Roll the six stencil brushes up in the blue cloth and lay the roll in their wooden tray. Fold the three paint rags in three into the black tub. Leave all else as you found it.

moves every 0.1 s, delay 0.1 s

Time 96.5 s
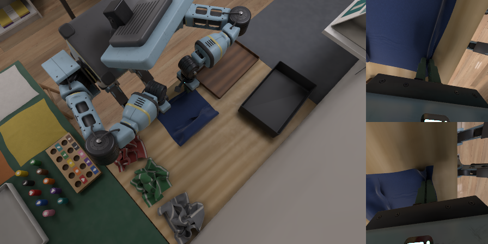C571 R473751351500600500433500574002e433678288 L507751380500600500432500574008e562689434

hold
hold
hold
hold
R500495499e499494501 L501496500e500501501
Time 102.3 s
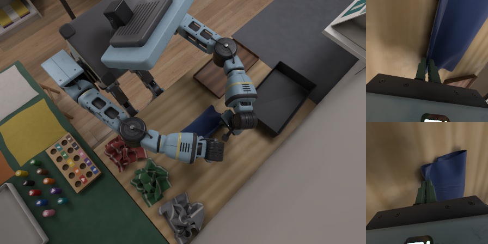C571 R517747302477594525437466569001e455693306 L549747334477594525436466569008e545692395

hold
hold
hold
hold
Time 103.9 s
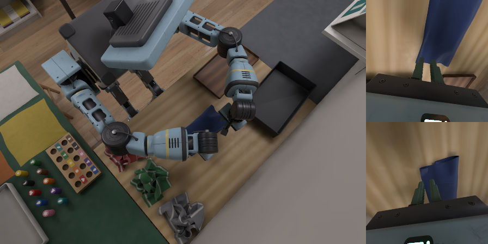C571 R514732299488598512434483573014e445680297 L549732331488598513434483573018e549684400

hold
R494496500499500499500 L497498501500500500540e500494503
R486491499498500498500 L495496503499500499540e503494507
R478487496496500497500 L492494504497500497540e506496509
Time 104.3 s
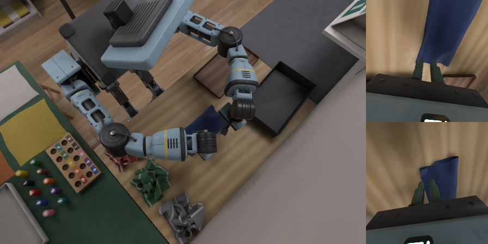C571 R514732299489599513434483573014e443679295 L549732331488598513434483573018e549683401

R473486496495500496500 L489496505497500497540e506495509
R472483496495500495500 L487493503496500497527e505494509
R470485496496500496500 L487495503497500497500e504497508
R469487496496500496500 L486497503497500498500e504498508
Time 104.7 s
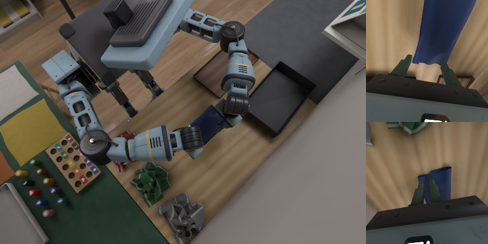C571 R502726297495600505433493574014e429674287 L544730333493599508433489573080e551680405

R469489496496500496500 L486498503497500498500e503496507
R468490497497500498500 L485500503498500498500
R467491498 L484500502498500498500
R466493498 L483502502
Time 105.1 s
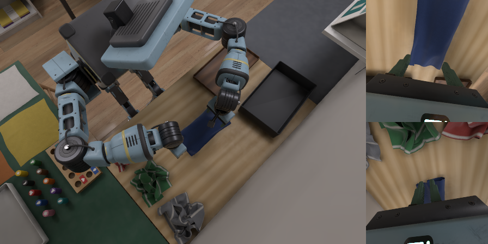C571 R488721296501600500433501574014e413670281 L538729334497600504433495574080e553679408

R466493497 L482501501499500500500
R466494498 L481503500499500499500
R466495498 L480504499499500499500
R466495498e467497499 L479505498499500499500
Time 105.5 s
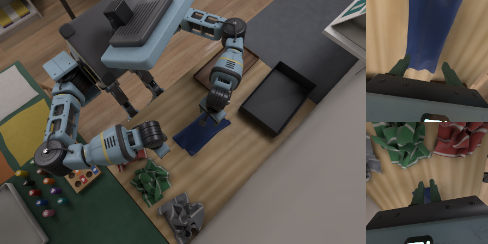C571 R473718296500600500433500574014e399670278 L530730335498600502433498574080e552679407

R467496498e467498500 L480505498
R474498498 L484505499
R482499499 L489504499499500500500
R491500500 L494503499
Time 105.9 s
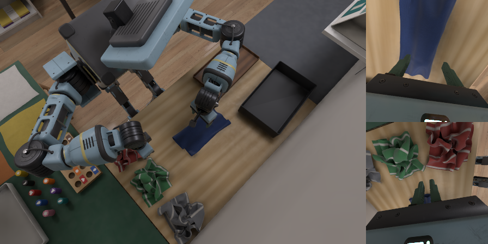C571 R459716295500600500433500574014e385670278 L522732334500600501432499574080e551679405

R498500500
hold
hold
L500504499
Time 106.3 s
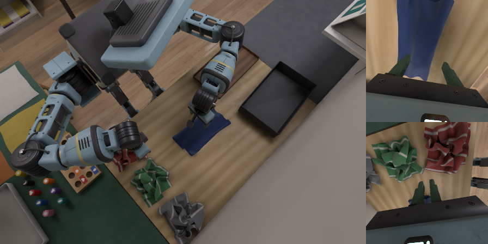C571 R457716295500600500432500574014e383671278 L520733334500600500432500574080e551680404

L500509497
L500514496
L499517495
L499518497e498507495
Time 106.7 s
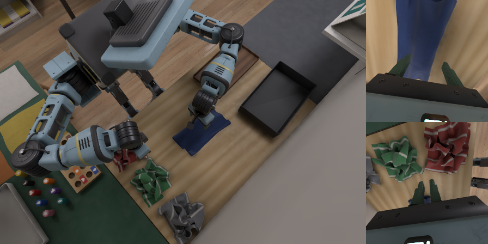C571 R457716295500600500433500574014e383671278 L520735333500600500432500574080e550682403

L499519499e499506497
L500519500
L500518500
L500514500
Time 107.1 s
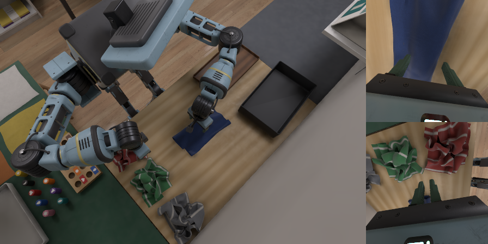C571 R457716295500600500433500574014e383671278 L520745331500600500432500574080e550685402

L499510500
L499505500
hold
hold
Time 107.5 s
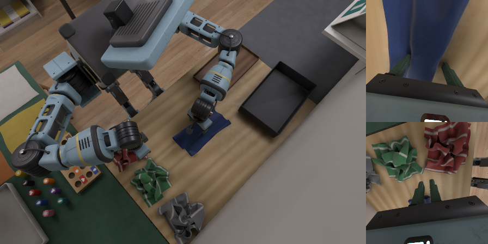C571 R457716295500600500433500574014e383671278 L520749331500600500433500574080e550688402

L500500500500500500497
hold
L500500500500500500497
L500500500500500500497
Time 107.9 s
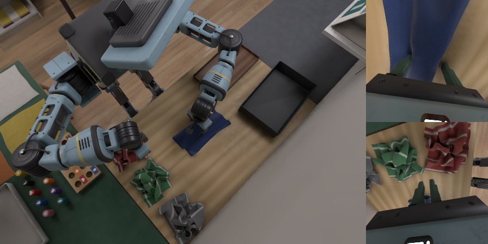C571 R457716295500600500433500574014e383671278 L520749331500600500432500574077e550688402

hold
L500500500500500500497
hold
L500500500500500500497
